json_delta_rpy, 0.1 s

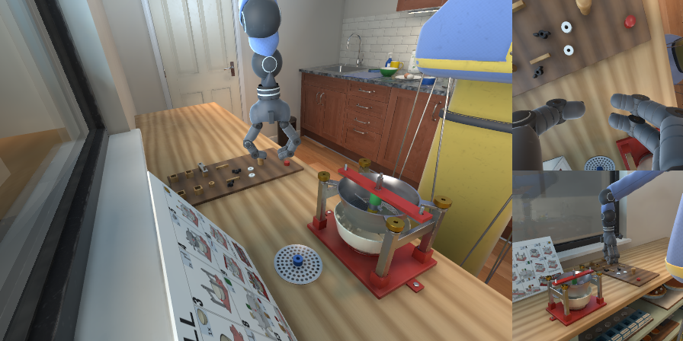R 649 -281 126, -3 0 -100, -85 52 2, 32, tips 0 -28 159, 15 27 160, -15 27 160. Base. Camera 1030 261 455, -44 -75 -49, -84 54 -6

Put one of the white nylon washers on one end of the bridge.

{"arm": {"position": {"x": 2.9, "y": -22.7, "z": -13.0}, "rotation": {"roll": 0.0, "pitch": -0.3, "yaw": -1.8}}}
